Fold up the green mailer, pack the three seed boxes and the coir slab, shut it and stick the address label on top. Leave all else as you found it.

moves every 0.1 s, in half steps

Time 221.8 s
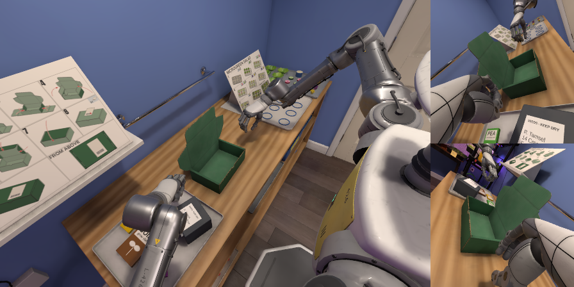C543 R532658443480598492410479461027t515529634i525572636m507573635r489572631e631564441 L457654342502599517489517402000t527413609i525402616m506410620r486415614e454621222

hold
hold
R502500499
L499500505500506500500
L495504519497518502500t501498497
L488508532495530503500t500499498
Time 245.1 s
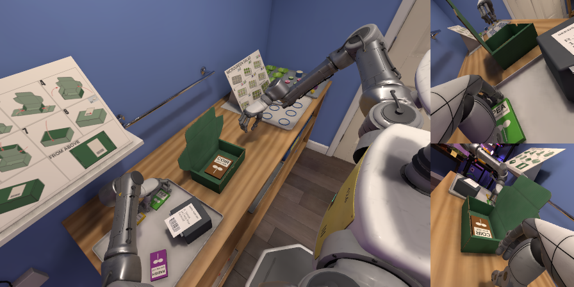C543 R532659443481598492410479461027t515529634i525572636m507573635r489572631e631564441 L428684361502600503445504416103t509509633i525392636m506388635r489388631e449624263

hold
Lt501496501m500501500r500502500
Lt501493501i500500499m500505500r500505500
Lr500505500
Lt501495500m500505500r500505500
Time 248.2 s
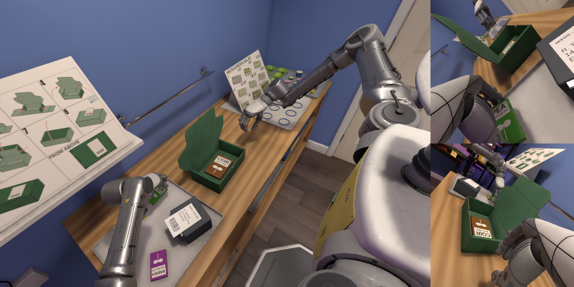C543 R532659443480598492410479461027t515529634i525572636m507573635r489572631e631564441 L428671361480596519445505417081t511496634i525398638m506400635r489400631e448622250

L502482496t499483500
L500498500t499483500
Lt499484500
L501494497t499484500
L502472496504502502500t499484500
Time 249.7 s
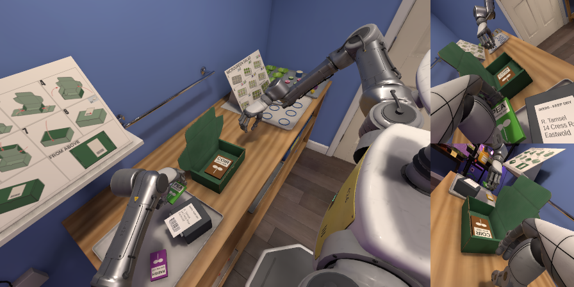C543 R532659443481598492410479461027t515529634i525572636m507573635r489572631e631564441 L454656352498600506446504416081t511496634i524398638m506399636r489400631e446613242

L569502557t498484499
L566504580499500498500t498484500
L567502584t498484500
L566502582501500502500t497484500r501503501
L566502582t497484500
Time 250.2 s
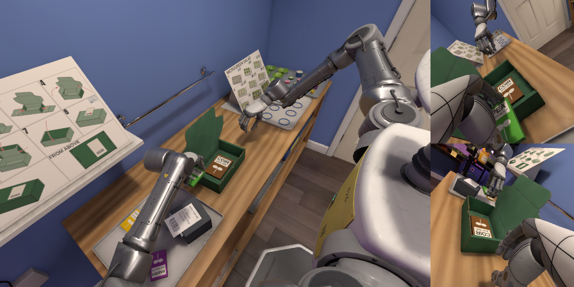C543 R532659443481598492410479461027t515529634i525572636m507573635r489572631e631564441 L471657373499600504446503416081t511496634i524398638m506400636r489400631e447618262

L566502582504500502500t497484500
L566502582t497484500r500503500
L566502582t497484500
L566502582503498501500t497484500
L566502582t497484500i501500500
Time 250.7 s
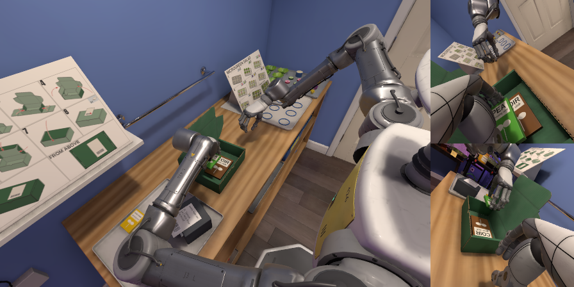C543 R532659443481598492410479461027t515529634i525572636m507573635r489572631e631564441 L488658395498600504447503415081t511496634i524398638m506400636r489400631e453621286

L562506575504500502500t497483500
L540534546t497483500
L516564516t497484500
L501582497t497484499
L498580497t497484499
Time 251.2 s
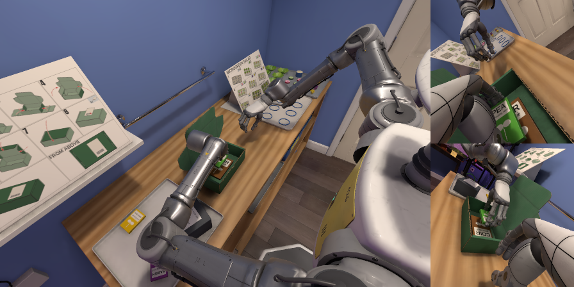C543 R532659443481598492410479461027t515529634i525572636m507573635r489572631e631563441 L494672404498600505446503416081t511496634i525398638m507400636r489400631e460627296

L501562497t497484499
L502538499t497484500
L499526498t497484500
L500522496t497484500
L500514496t497484500
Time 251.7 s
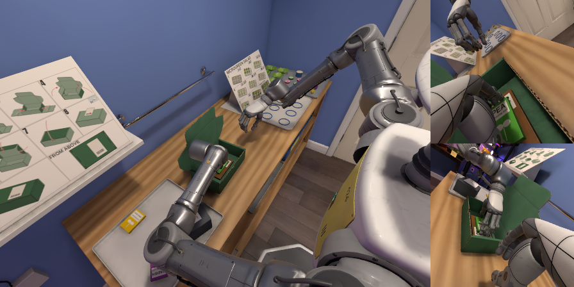C543 R532659443481598492410479461027t515529634i525572636m507573635r489572631e631564441 L494681404497600506446504416081t511496634i525398638m507400636r489400631e463633295

Lt497484500
Lt497484500
Lt497484500
Lt497488500m500506500r500502500
Lt499496500m500502500r500501500
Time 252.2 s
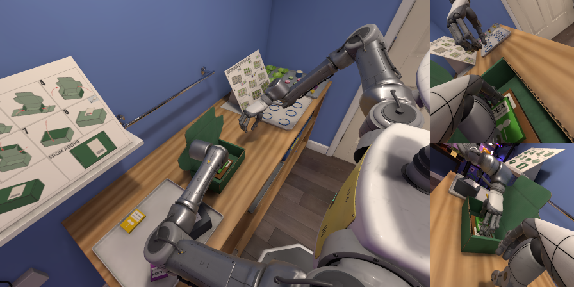C543 R532659443481598492410479461027t515529634i525572636m507573635r489572631e631564441 L494681404497600506446503416081t511496634i525398638m507399636r489400631e463633295

Lt500501500m500499500r500499500
hold
Lt500501500m500499500r500498500
Lm500499500
Lt500502500m500497500r500496500
Lt499508500i500496499m500492500r500492500
Lt498512500i500492498r500492500
Lt498512499i500489497
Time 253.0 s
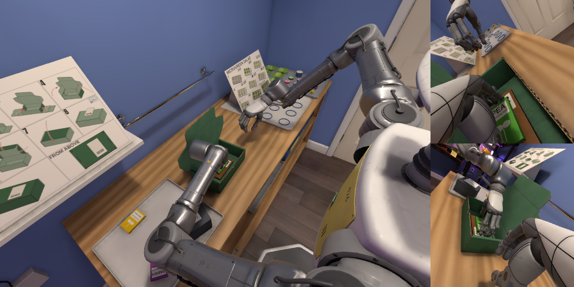C543 R532659443481598492410479461027t515529634i525572636m507573635r489572631e631564441 L494682404497600506446503416096t509505634i525396637m507391636r489391631e463634295

Li500490497
hold
Lt500499500i500499500m500499500
Lt500497501
Lt500496501
L501496497i500501500m500499499
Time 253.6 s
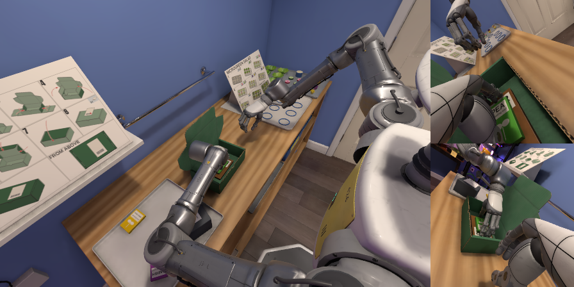C543 R532659443481598492410479461027t515529634i525572636m507573635r489572631e631564441 L494682404497600506446504416104t509510633i525387635m507390636r489390631e463634294

Lt501496501
hold
L501494497
L501478497t500498501m500501501
L501458497t500499500
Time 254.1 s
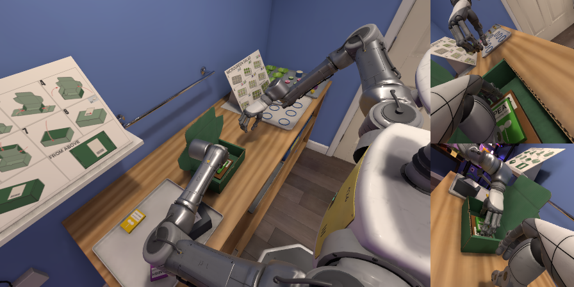C543 R532659443481598492410479461027t515529634i525572636m507573635r489572631e631564441 L494679404497600506446504416102t509507634i525388635m507389635r489390631e463633295

L501432497t500501500
L501414497i500501501
L502404499i500502501
L498412492500498500500t500501500i500500501m500498500r500498500
L479444459499490498500t500501500
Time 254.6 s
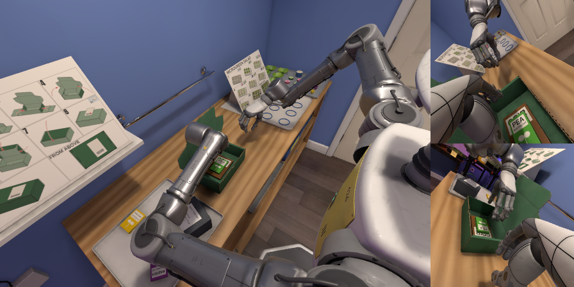C543 R532659443481598492410479461027t515529634i525572636m507573635r489572631e631564441 L494658403497600507447504415104t509509634i525389635m507389636r489388631e458623296

L462480421499482498500e466500425
L451500399499478498500t500501500e466510400
L449500395499478498500
L450502397499478498500
L450502400499476498500
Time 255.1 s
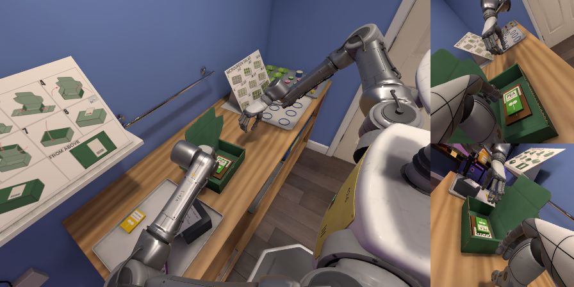C543 R532659443481598492410479461027t515529634i525572636m507573635r489572631e631564441 L482657380497600506463505407104t509510633i524390635m507388636r489388631e451625271

L450504400498476497500
L449502398498478497500
L450502397499478498500
L450502397497478499500
L451502399497476499500
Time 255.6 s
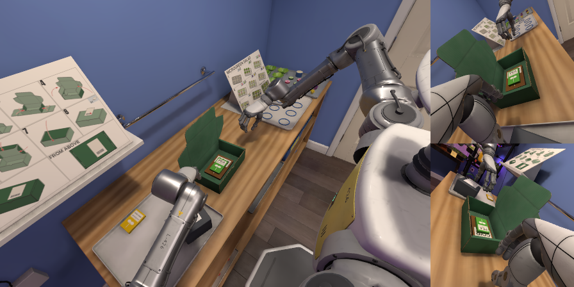C543 R532659443481598492410479461027t515529634i525572636m507573635r489572631e631564441 L468657352498600505485505401104t509510633i524390635m507388636r489388631e450624242

L450502400499476498500
L449502398499478498500
L449502398499478498500
L451502399499476498500
L451502399499476498500
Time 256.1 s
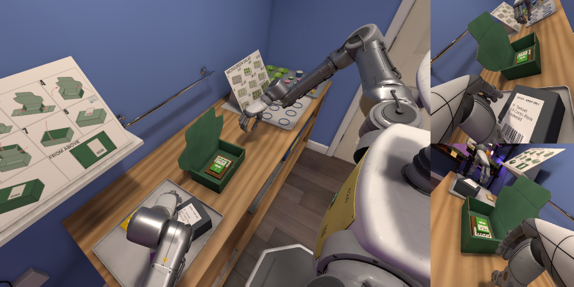C543 R532659443481598492410479461027t515529634i525572636m507573635r489572631e631564441 L455658326498600505507505400104t509510633i524390635m507388636r489388631e456617213

L450502400497478499500
L451502402497478499500
L452502401499478498500
L455500406499478498500
L471498441
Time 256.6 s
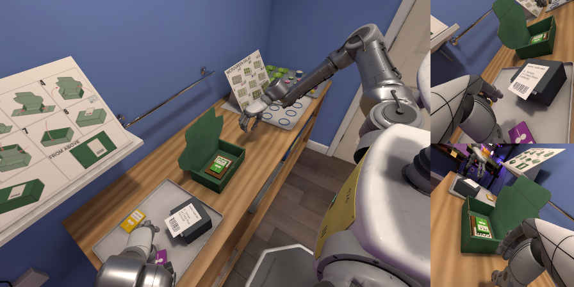C543 R532659443481598492410479461027t515529634i525572636m507573635r489572631e631564441 L443658301499600504526504403104t509510633i524390636m507388636r489388631e468600190

L489500476
hold
hold
L503498501500498500500
hold
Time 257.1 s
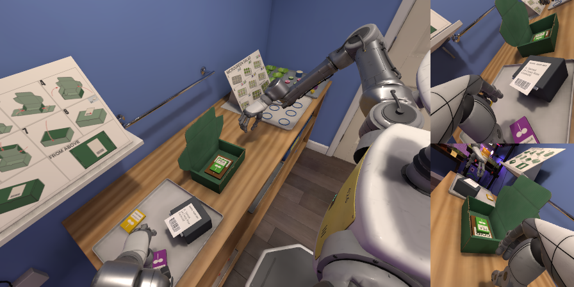C543 R532659443481598492410479461027t515529634i525572636m507573635r489572631e631564441 L442659301499600504526504404104t509510633i524390636m507388636r489388631e469597189

L501518497500500500500
L499556498
L500586500
L500596500500502500500
L501580497
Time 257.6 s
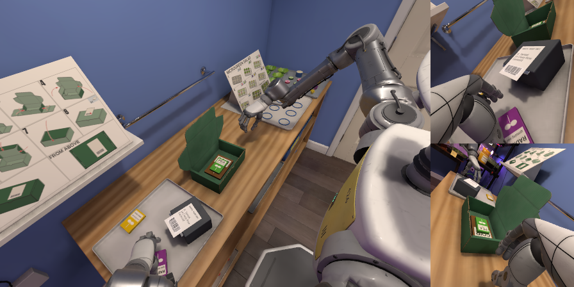C543 R532659443481598492410479461027t515529634i525572636m507573635r489572631e631564441 L442676301499600504526504403104t509510633i524390636m507388636r489388631e470609190

L501554497
L502534499
L502528499
L502522499
hold
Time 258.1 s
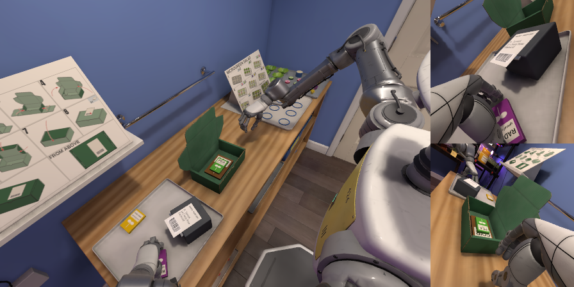C543 R532659443481598492410479461027t515529634i525572636m507573635r489572631e631564441 L442685301499600504525504403104t509510633i524390636m507388636r489388631e472617191

hold
Lt500499501i500499500m500501500r500502500
Lt501496501i500503500m500504500r500505500
hold
Lt501496500i500504500m500504500r500505500
L502500499t501495500i500504500m500504500r500505500
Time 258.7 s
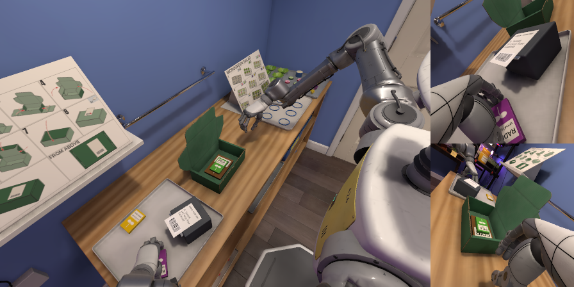C543 R532659443481598492410479461027t515529634i525572636m507573635r489572631e631564441 L442684300499600503526504403098t509507634i524393636m507392636r489392631e472617191

Li500504500m500504500r500505500
Lt501495500i500504500m500504500r500505500
Lt501494501i501504500m500504500r500505500
Lt501493501i501504500m500505500r500505500
Lt501493501i500504500m500505500r500505500
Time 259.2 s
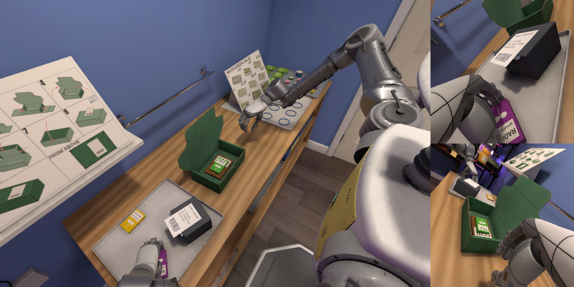C543 R532659443481598492410479461027t515529634i525572636m507573635r489572631e631564441 L442684300499600503526503403088t510503633i525400636m506398636r489400631e472617191

Lt501494500i500504500m500505500r500505500
Lt500499500i500504500m500505500r500505500
Li500499500m500505500r499500500
Lt500494501i500501500m500500499r499500500
Lt501486501i500504500m500500499r500501500
Lt501479501i499508500m500503500r500502500
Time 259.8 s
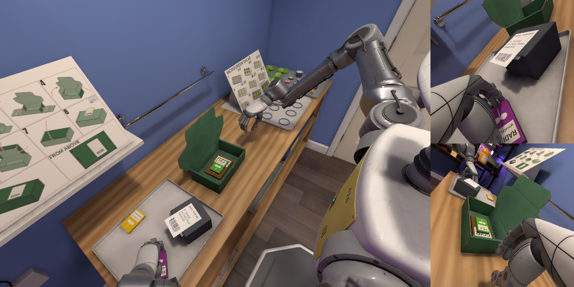C543 R532659443481598492410479461027t515529634i525572636m507573635r489572631e631564441 L442684300499600503526503403082t510501633i525403636m506403635r489404631e472617191

Lt501478501i499509500m500505500r500503500
Lt501479501i499510500m500506500
Lt501479500
Lt501479500
Lt501479500
Lt501479500
Lt501479500
L502502499t501479500
Lt501479501
Lt500479501
L500500500t500479500
L502480499t500479500
L502456499t500479500
L502432499t500480500
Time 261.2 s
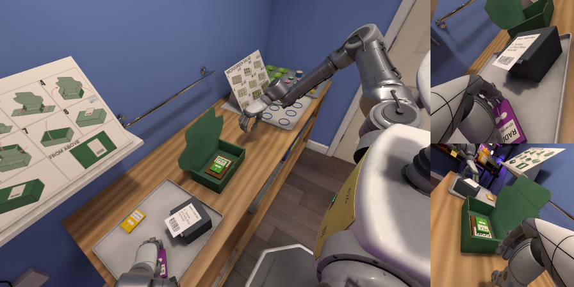C543 R532659443481598492410479461027t515529634i525572636m507573635r489572631e631564441 L442680300499600503526503403080t510500634i525404635m506404635r488404631e471614191

L502426499t500480500
L502448499t500480500i500510500
Lt500480500
Lt500480500
Lt500480500
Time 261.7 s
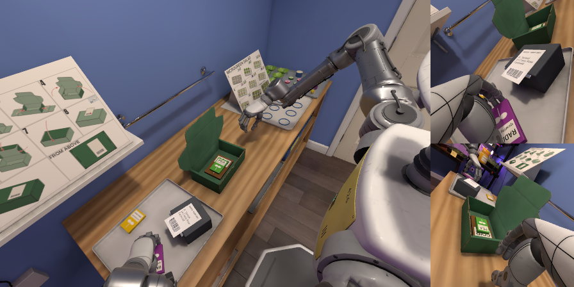C543 R532659443481598492410479461027t515529634i525572636m507573635r489572631e631564441 L442671301499600504526504403080t510500633i525404635m507404635r488404631e470607190

L501494497t500480500
L502472499t500480500
L500450500t500480500
L500438500t500480500
L506442506500502500500t500480500
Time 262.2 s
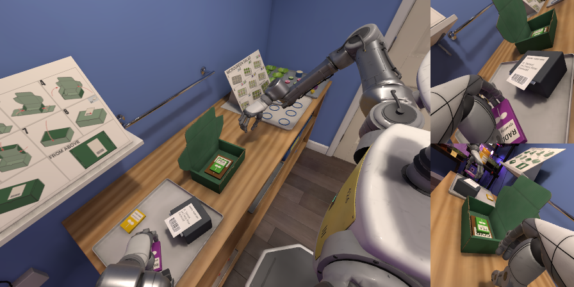C543 R532659443481598492410479461027t515529634i525572636m507573635r489572631e631564441 L442662300499600504526504403080t510500633i525404635m507403635r488404631e469600189

L522462538500508500500t500480500
L541486576500518500500t500480500
L550498596501522502500t500480500
L551498597501522502500t500480500
L553498596501522502500t500480500
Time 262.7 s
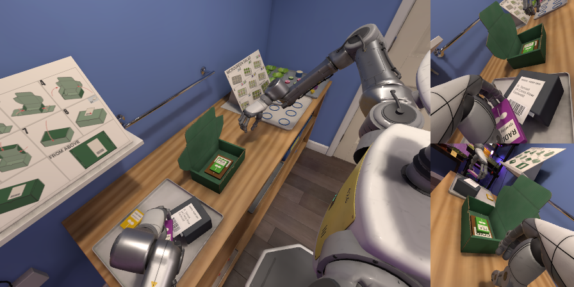C543 R532659443481598492410479461027t515529634i525572636m507573635r489572631e631564441 L451658319499600504512504401080t510500633i525404635m507403635r488404631e460611204

L553498596501524502500t500480500
L553498596501524502500t500480500
L553498596501522502500t499480500
L551498597501522502500t499480500
L551498597503522501500t499480500
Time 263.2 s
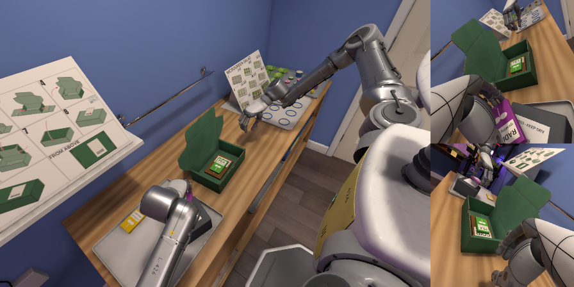C543 R532659443481598492410479461027t515529634i525572636m507573635r489572631e631564441 L464658345498600504491503400080t510500633i525404635m507403635r488404631e451622231

L552500595503522501500t499480500
L552500595503522501500t499480500
L552498595501522502500t499480500
L550496596502522503500t499480500
L550498596504522502500t499480500
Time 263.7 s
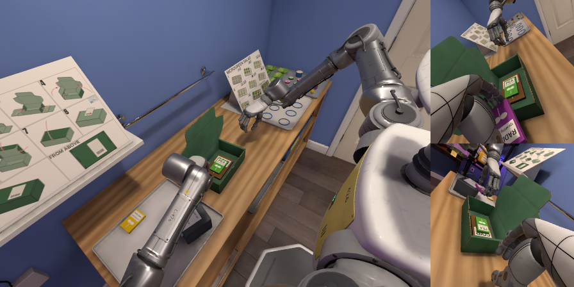C543 R532659443481598492410479461027t515529634i525572636m507573635r489572631e631564441 L477658370497600504471503404080t510500633i525404635m507403635r488404631e450625261

L552498595503524501500t499480500
L549498594503522501500t499480500
L549498594503522501500t499480500
L550498596503522501500t499480500
L546502589503520501500t499480500
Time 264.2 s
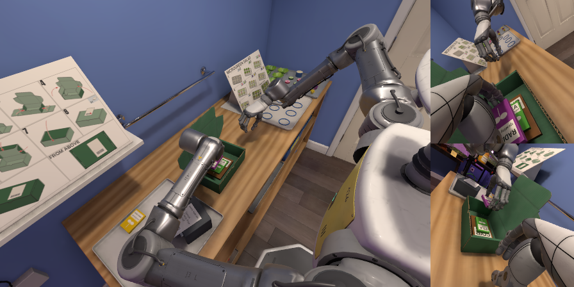C543 R532659443481598492410479461027t515529634i525572636m507573635r489572631e631564441 L491659396498600505451503413080t510500633i525404635m507403635r488404631e455623289

L530526557503512501500t499480500
L511552519t499480500
L498568497t499480500
L496566493t499480500
L500552496t499480500
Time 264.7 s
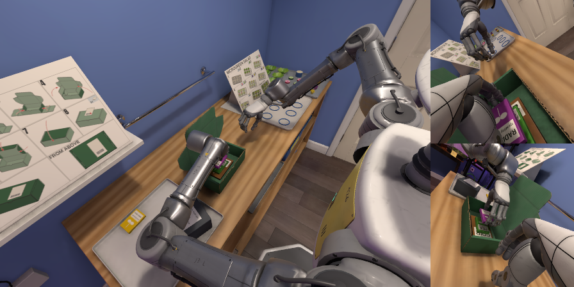C543 R532659443481598492410479461027t515529634i525572636m507573635r489572631e631563441 L494670404498600505447503415080t510500633i525404635m507403635r488404631e461628295

L501536497t499480500
L501524497t499480500
L501522497t499480500
Lt499480500
L501504497t499480500
